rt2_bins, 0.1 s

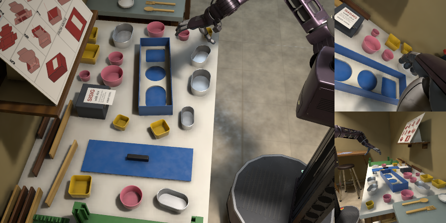R 543 -73 266, 0 0 -100, 100 0 0, 81, tips 13 -31 89, 18 110 90, 3 110 91, -11 111 88, -26 104 71. Base. Camera 276 943 1196, 21 -57 -79, -94 -35 0

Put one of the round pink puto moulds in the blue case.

0 127 129 129 128 128 128 0 128 128 128 128 128 128 128 128 128 128 128 128 128 128 128 131 125 131
